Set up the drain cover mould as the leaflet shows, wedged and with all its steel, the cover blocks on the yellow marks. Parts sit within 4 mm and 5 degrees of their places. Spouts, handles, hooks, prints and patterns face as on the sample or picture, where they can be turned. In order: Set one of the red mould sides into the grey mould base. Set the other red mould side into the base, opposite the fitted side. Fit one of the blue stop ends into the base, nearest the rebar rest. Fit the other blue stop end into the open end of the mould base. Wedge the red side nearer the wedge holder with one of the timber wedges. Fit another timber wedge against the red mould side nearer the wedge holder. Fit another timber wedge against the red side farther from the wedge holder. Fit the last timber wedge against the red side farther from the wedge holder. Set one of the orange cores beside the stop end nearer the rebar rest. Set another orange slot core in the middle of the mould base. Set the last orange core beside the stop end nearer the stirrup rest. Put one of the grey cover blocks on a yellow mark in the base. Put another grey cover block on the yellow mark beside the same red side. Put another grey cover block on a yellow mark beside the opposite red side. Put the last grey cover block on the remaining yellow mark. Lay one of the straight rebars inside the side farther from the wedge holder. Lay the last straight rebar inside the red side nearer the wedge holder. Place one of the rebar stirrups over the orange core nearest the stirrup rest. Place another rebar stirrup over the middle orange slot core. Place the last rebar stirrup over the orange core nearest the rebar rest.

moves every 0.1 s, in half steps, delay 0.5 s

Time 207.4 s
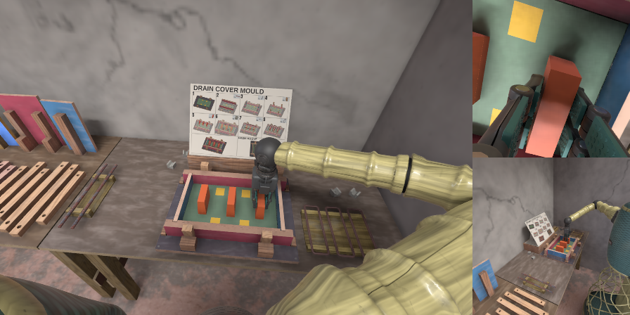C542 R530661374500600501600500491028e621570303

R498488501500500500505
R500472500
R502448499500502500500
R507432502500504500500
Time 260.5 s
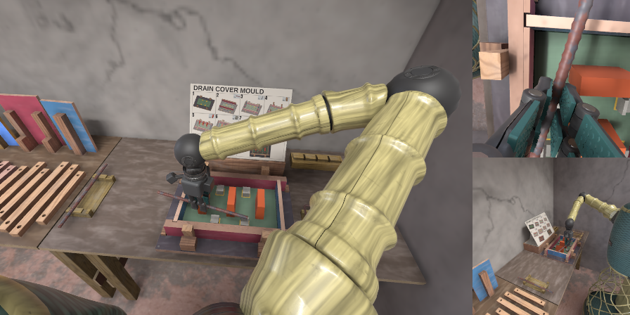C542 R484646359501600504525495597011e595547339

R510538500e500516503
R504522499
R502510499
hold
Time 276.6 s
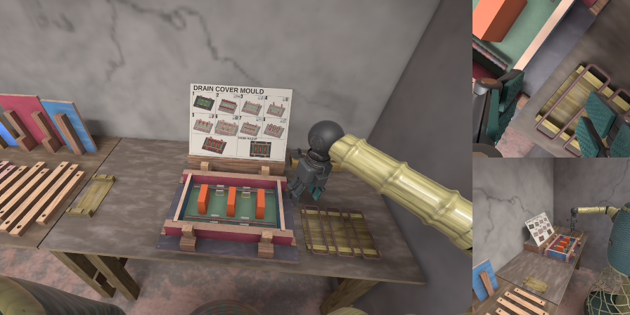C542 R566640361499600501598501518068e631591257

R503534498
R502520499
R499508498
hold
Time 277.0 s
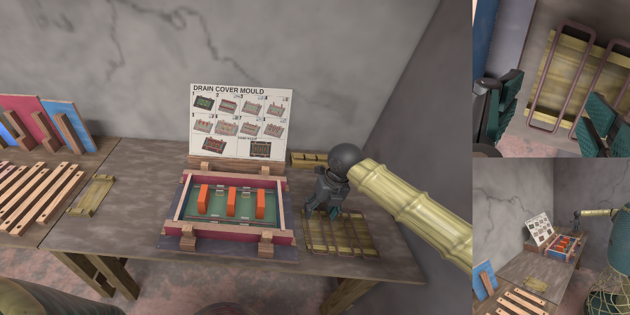C542 R578654355500600501600500492068e631594247

hold
hold
R500508500500502500500
R501518502
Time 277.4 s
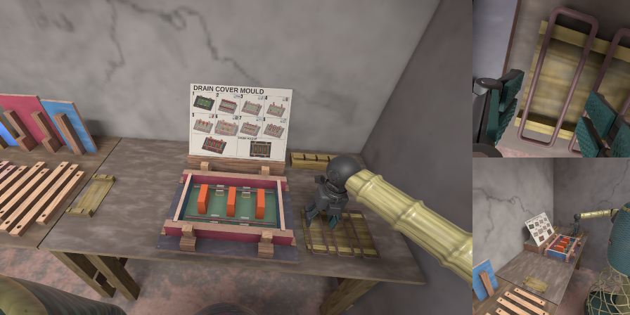C542 R579661355500600500600500492068e631594246

R501528502
R501536502
R500540500
R500536500
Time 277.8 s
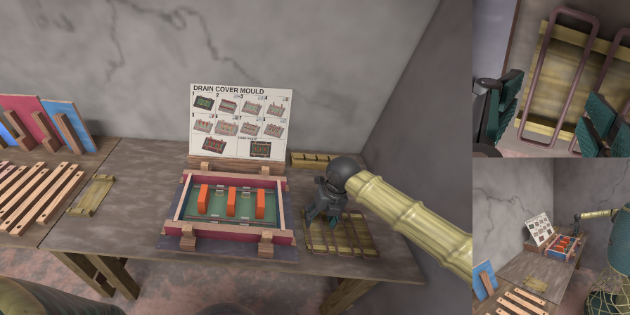C542 R579662355500600500600500491068e631594246

R500526500
R498514501e500506497
hold
hold
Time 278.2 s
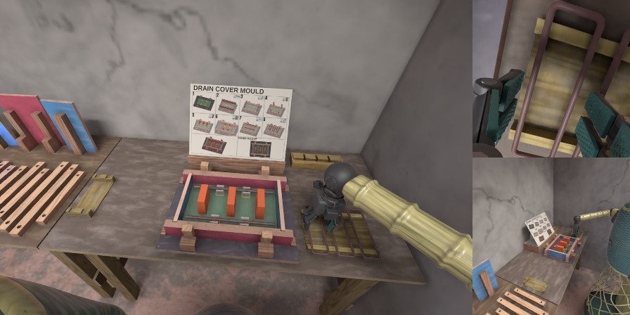C542 R579670355500600500600500491068e631593248

hold
R499500498500500500486
hold
hold
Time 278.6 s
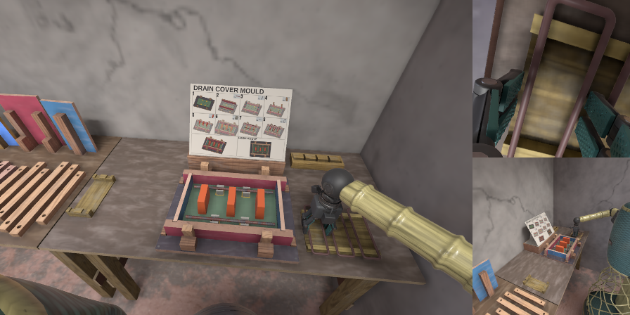C542 R579673355500600500600500491068e631593249

hold
hold
hold
R498486501
R498472501
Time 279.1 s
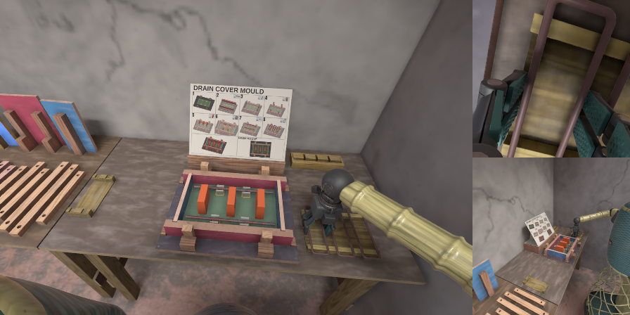C542 R579673355500600500600500491059e631593248

R496448501
R491426502
R480412507
R467408513
R447414520
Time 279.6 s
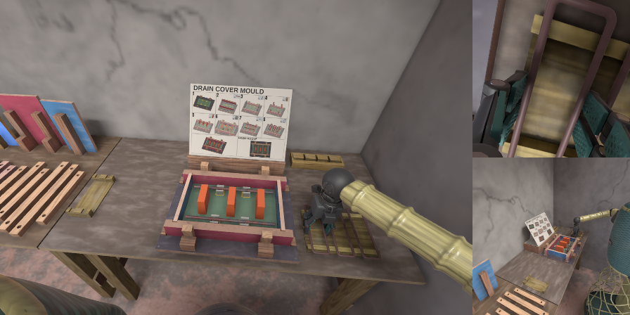C542 R579669355500600500600500491059e631593248

R431430525
R419450532
R411468535
R405486537
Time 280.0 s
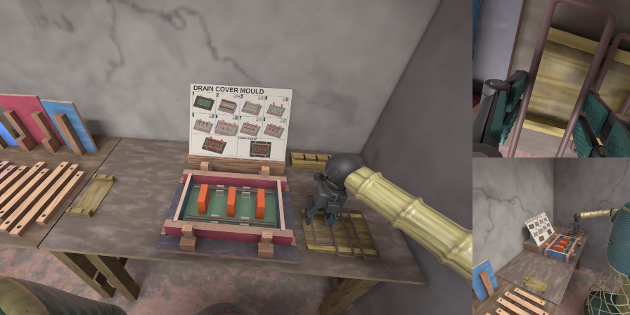C542 R574651357500600501600500491059e631593249

R405498537
R407512536
R408522534
R422534529
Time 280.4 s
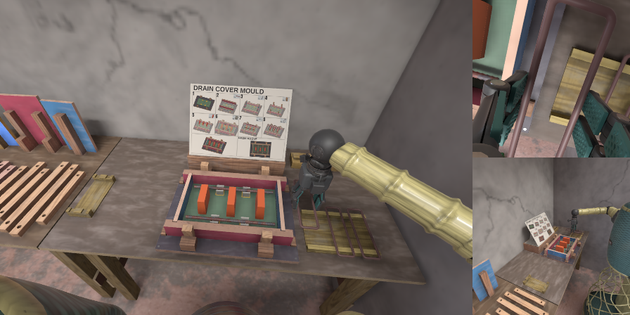C542 R556642364501600500600499491059e631585267

R440542523
R462546513
R480542507
R491532502
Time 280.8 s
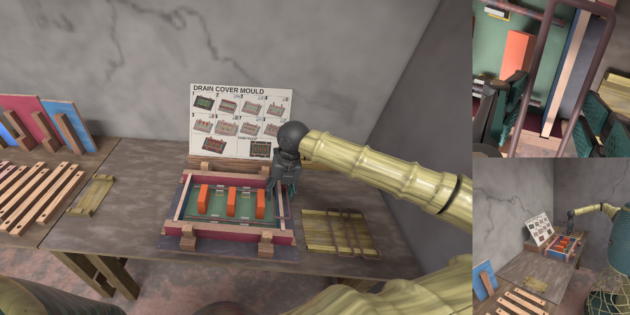C542 R537645372501600500600499491059e626574290

R497520500
R498508501
hold
hold
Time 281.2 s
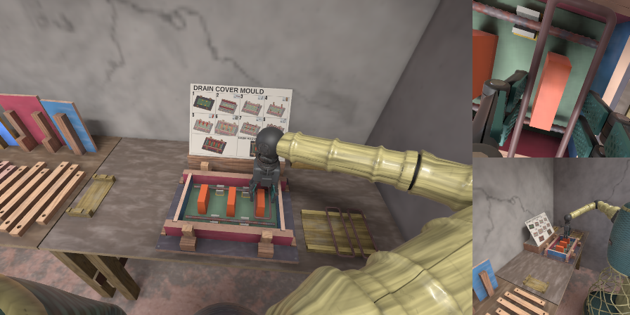C542 R529655374500600500600500491059e622569302

hold
R500506497
R500516497502500499500
R500526497
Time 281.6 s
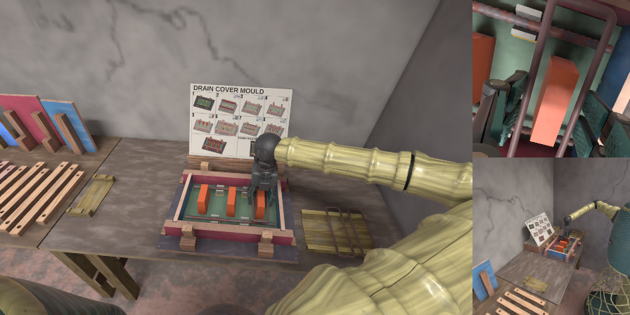C542 R529657375500600501600500491059e621569303

R500530500
R500528500
R499520498
R499514498
R499510498500500500510
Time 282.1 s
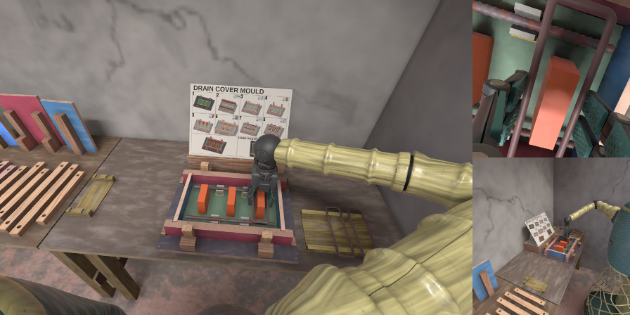C542 R529660374500600501600500491059e621570304

R500504500500500500508
R500500500
hold
hold
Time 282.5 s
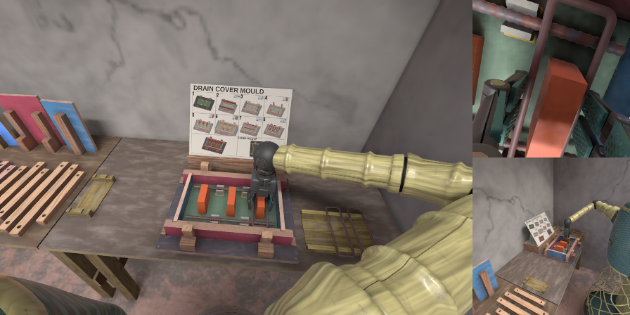C542 R530665374500600501600500491059e621570305

hold
R499486498
R502470499
R506444498
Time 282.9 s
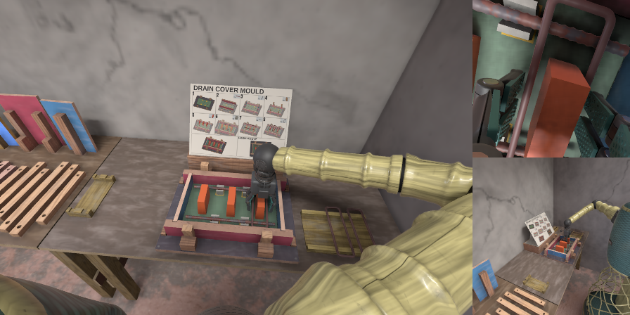C542 R530666375500600501600500491067e620570305

R514422495
R533412487
R556416481
R576432475
R591452471
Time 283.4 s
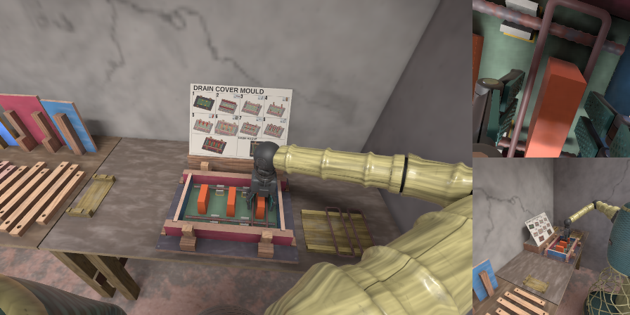C542 R530662374500600501600500491067e622570302

R600470470
R604484469
R606494468e510548400
R606500468e503546408
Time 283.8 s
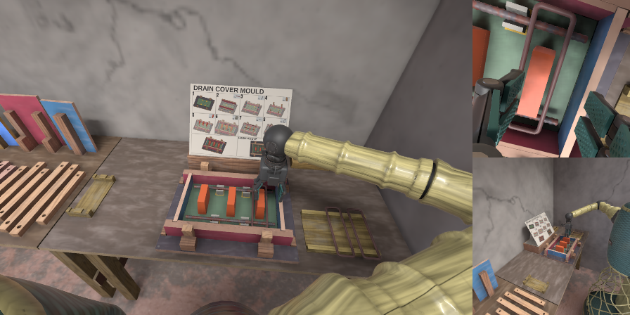C542 R539644371500600502600500491067e627576286

R605506466e500542410
R603514467e494540419
R601528468
R594542472
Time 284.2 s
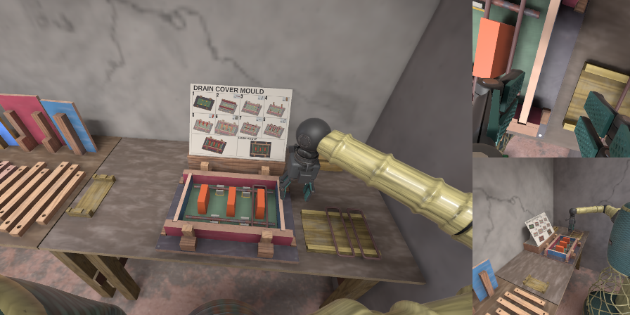C542 R561638365500600501600500491067e631588264

R576558478
R555568483
R534566489
R518556494
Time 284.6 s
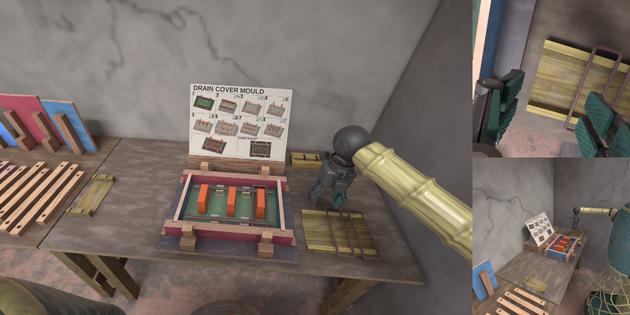C542 R583640358500600501600500491067e630597245

R506536498e498508497
R499520498
R497508500
hold
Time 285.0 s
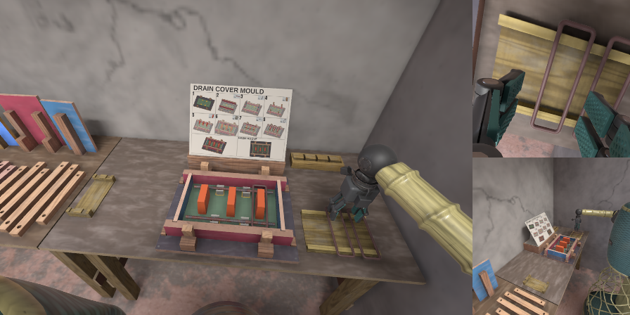C542 R598653353500600501600500491067e629599236

hold
hold
hold
hold
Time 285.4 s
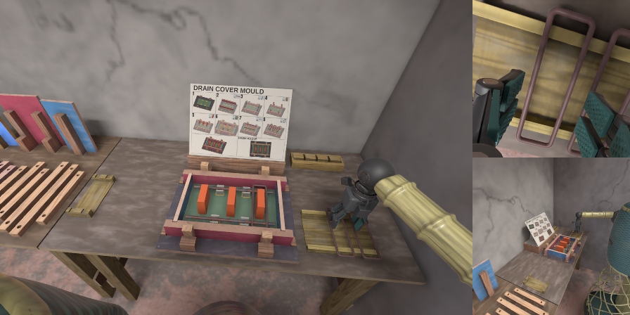C542 R600661353500600501600500491067e628600236

R496500498
R497500500
hold
hold
hold
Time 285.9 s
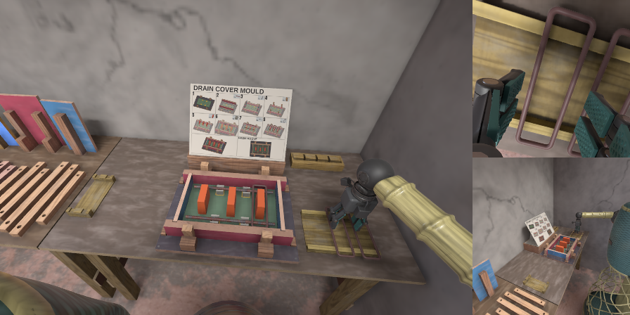C542 R599661353501600501600499491067e629600236

R500508500
R500518500
R500528500
R501536502
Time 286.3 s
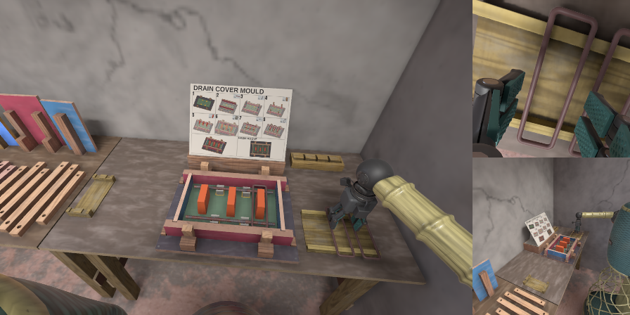C542 R599661353501600501600499491067e629600236

R500540500
R500536500
R499524498
R497512500
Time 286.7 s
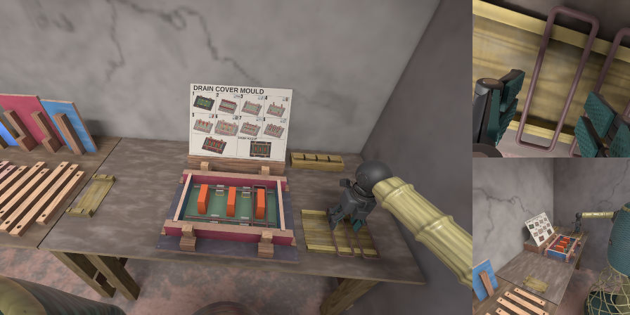C542 R599663353501600501600499491067e629600236

R497506500
hold
hold
R497498500500500500487
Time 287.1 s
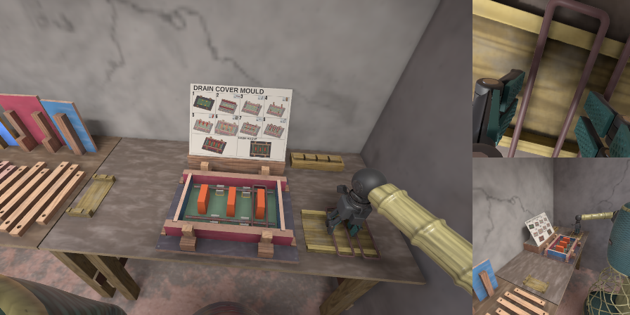C542 R600672353501600501600499491067e629599237

hold
R499498498
hold
hold
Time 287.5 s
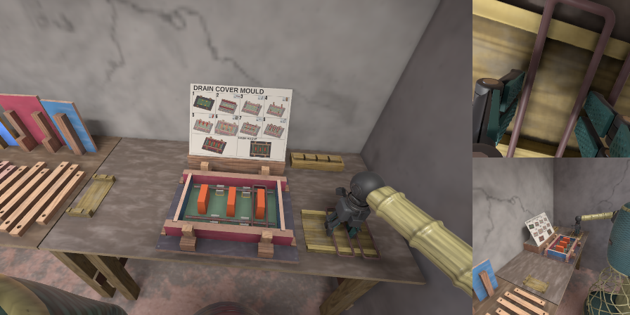C542 R600673353501600501600499491067e629599237

hold
R498486501e499506496
R497470500e498508497
R494446499e499502496
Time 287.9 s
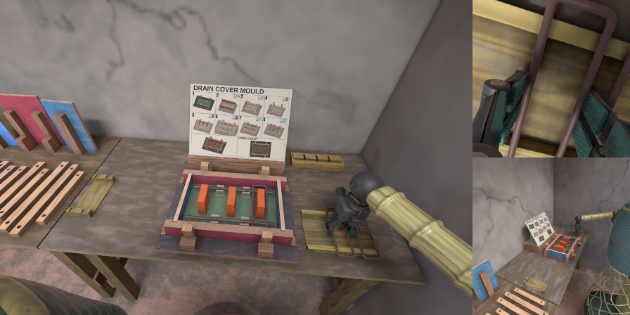C542 R600673353501600501600499491059e629599237

R490424500e500498497
R476408501e502496506
R457406503e503494518
R436416505e506488531
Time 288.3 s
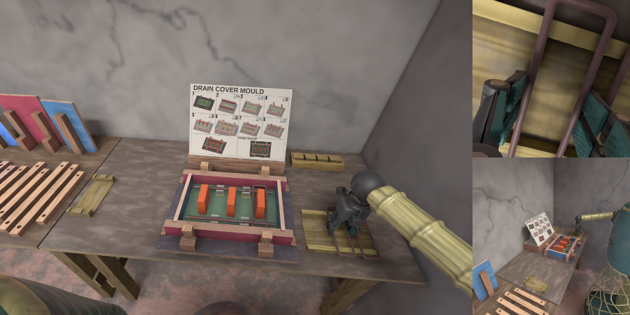C542 R600670353501600501600500491059e629600236

R418430507e507484542
R403452508e507482550
R394472510e506478558
R393488511
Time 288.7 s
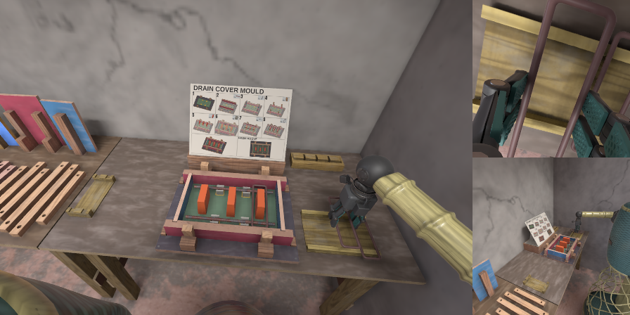C542 R594651354501600501600500491059e629600237

R393496511
R394500512
R395502514
R396502516
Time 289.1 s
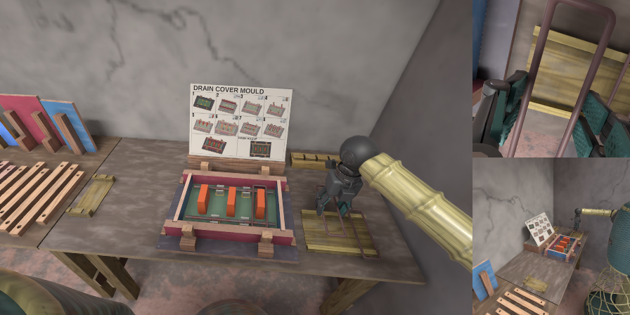C542 R574642356501600501600499491059e630596248

R399502519
R401502522
R397500526
R395498530
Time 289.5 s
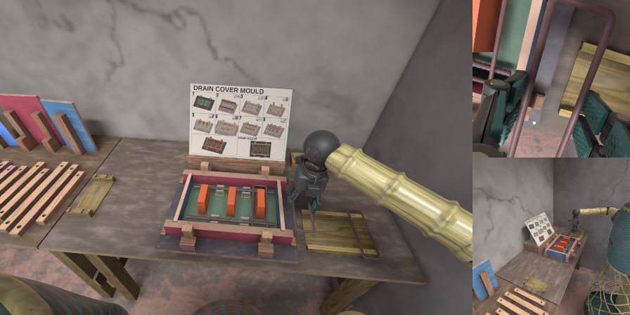C542 R554642358502600501600499491059e631587266

R397498536
R403504544
R412516549
R428534544
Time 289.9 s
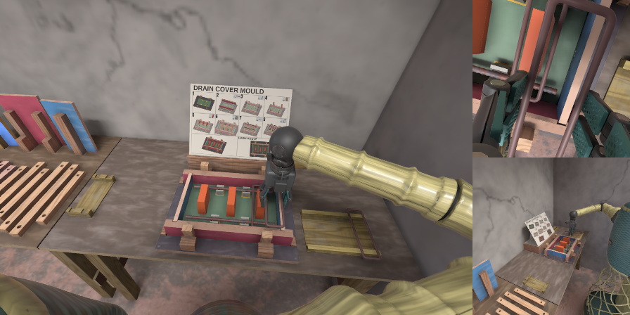C542 R532642363501600501600499491059e627574290

R445548534e453490573
R464552519
R483548510
R494536502
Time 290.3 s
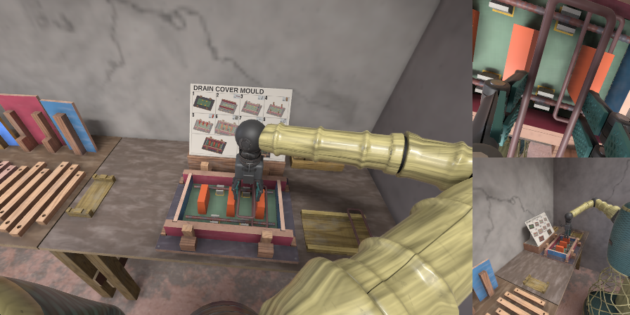C542 R510644373501600501600499491059e615560315

R498522501
hold
hold
hold
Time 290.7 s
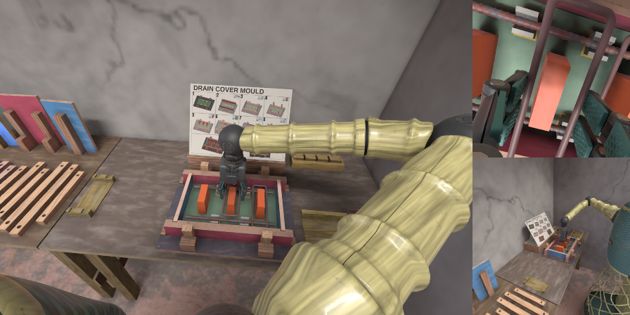C542 R503655377501600501600500491059e607559328

R499500498
hold
R499502498
hold
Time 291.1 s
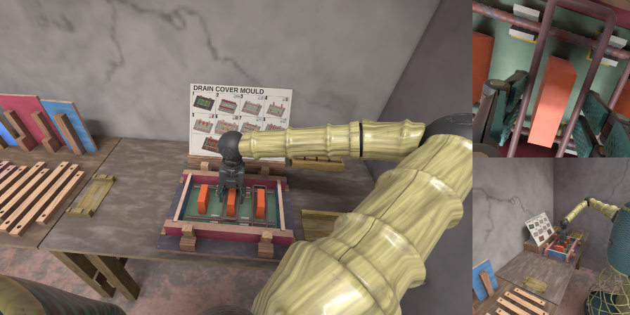C542 R503657377500600501600500491059e606560328

R500500500
R500498500
hold
R499500498
R499510498
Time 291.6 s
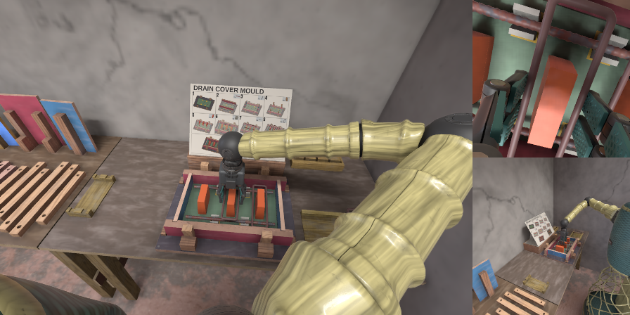C542 R503658377500600501600500491059e606560329

R499520498
R499530498
R499532498
R499526498
R499516498500500500510
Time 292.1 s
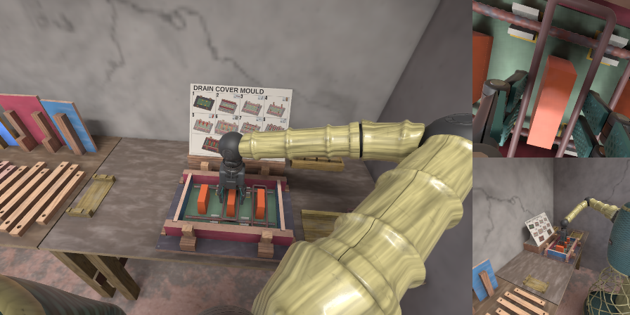C542 R503659377500600501600500491059e606560329

R499506498500500500508
hold
hold
R500500500
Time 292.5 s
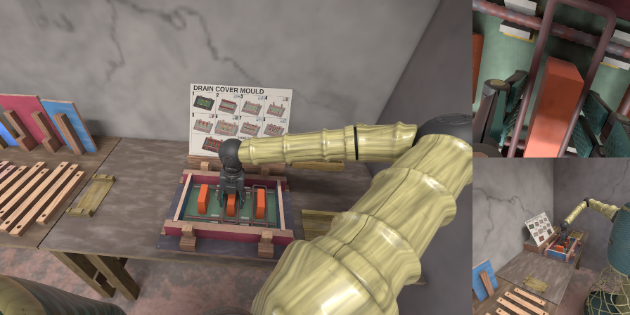C542 R503666377500600501600500491059e604561331

hold
hold
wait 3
R498498501
hold
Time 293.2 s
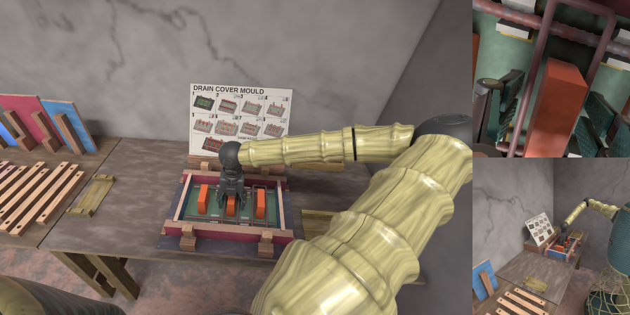C542 R503666377500600501600500491067e604561331

hold
R499498498
hold
R499496498
R500486500
R502470499e510496487
R506446498e519492476
R515424496e527490462
R536414491e539494443
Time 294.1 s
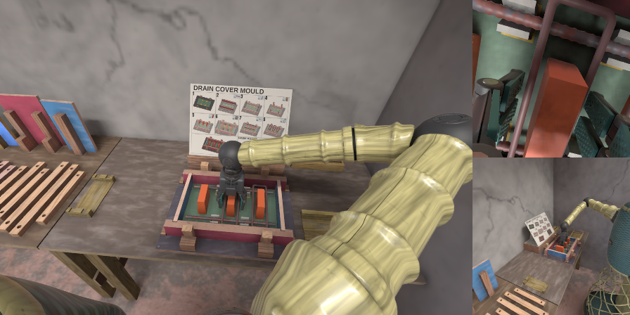C542 R503665377500600501600500491067e604561331

R556416485e549506423
R577432482e556522408
R590452480
R602470478
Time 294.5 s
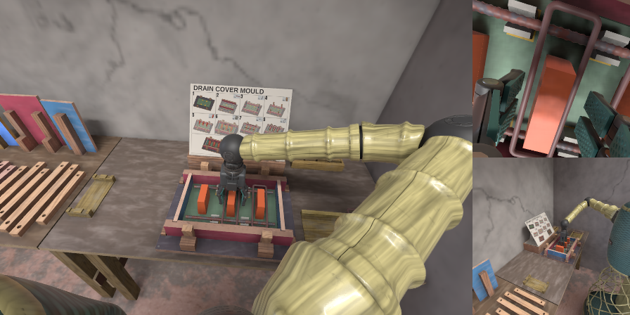C542 R506653376500600501600500491067e608560326

R605484476
R606494475
R606498475
R606500478
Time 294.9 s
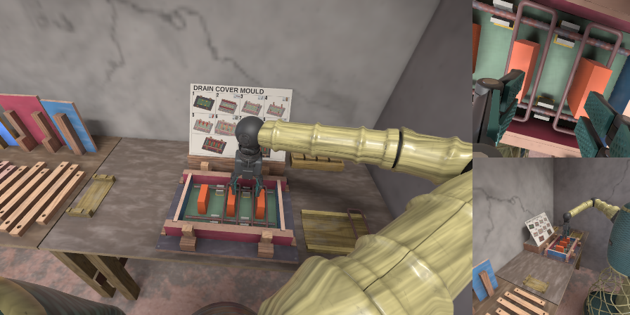C542 R520640373500600501600500491067e620564306

R606502478
R608502476e511554402
R608500476
R609500475
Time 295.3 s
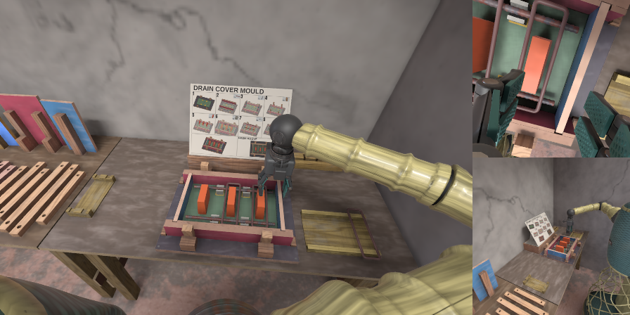C542 R546638367500600501600501491067e629578282

R609500475499500498500
R608500476
R608502476
R608508476
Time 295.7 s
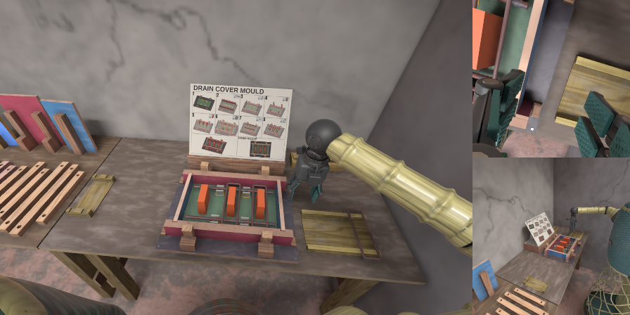C542 R566638363500600501600500491067e631591261

R606516478
R602530478e491522452
R594544479e490522457
R577558482e492514466
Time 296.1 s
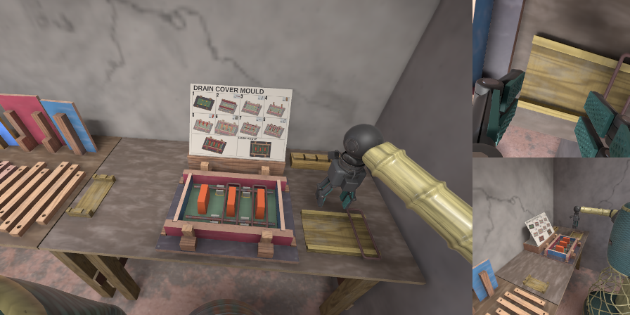C542 R592638357499600501600501491067e630599245

R558568487e493510475
R534564492
R515552496
R503536498
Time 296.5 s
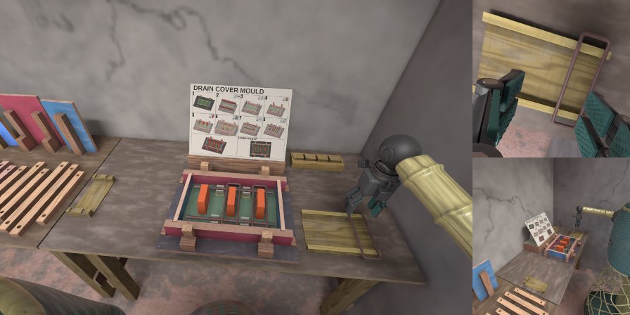C542 R613645352499600500600501491067e628603234

R498522497
hold
R493498498
hold
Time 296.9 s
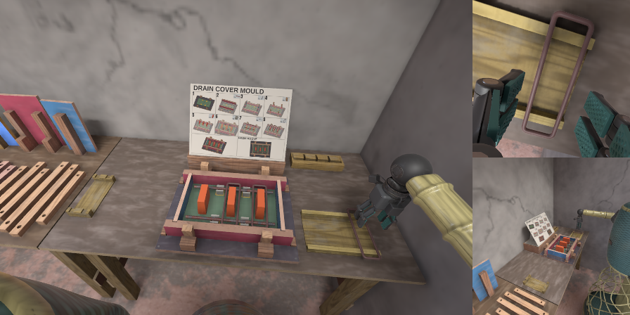C542 R620658351500600500600500491067e627605231

hold
R494498499
hold
R494500499
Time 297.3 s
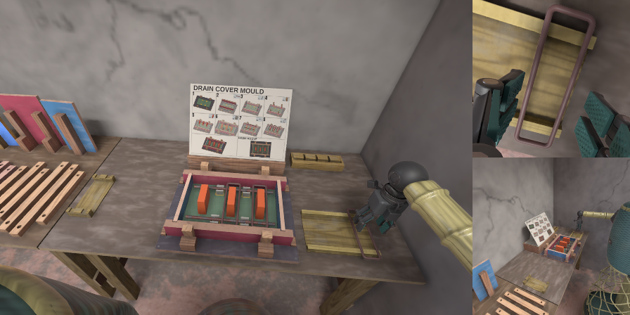C542 R620661351500600500600500491067e627605230

R494500502
R496500501
hold
hold
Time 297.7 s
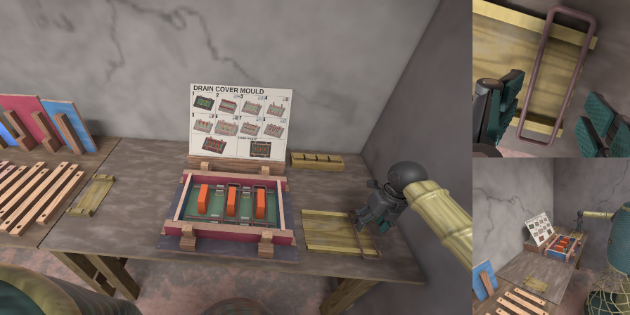C542 R620660351500600500600500491067e627605230

hold
R503512500
R504522502
R506532501e498508501
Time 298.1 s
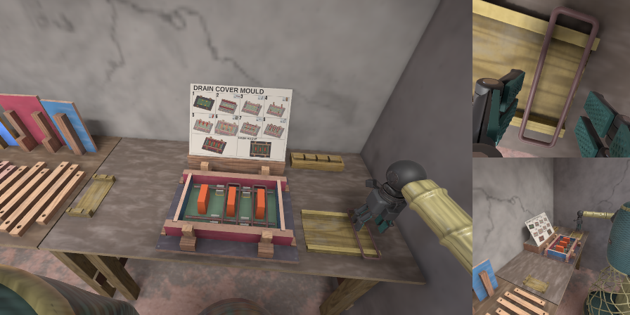C542 R619660351500600500600500491067e627604230

R506540501e498508501
R504544502e498508501
R503542500
R500530500
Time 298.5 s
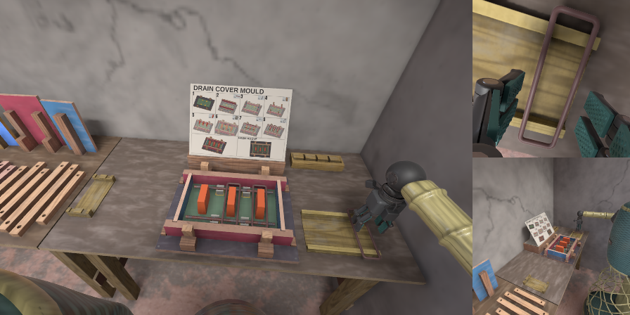C542 R619662351500600500600500491067e627604230

R500516500
hold
hold
R497498500500500500487
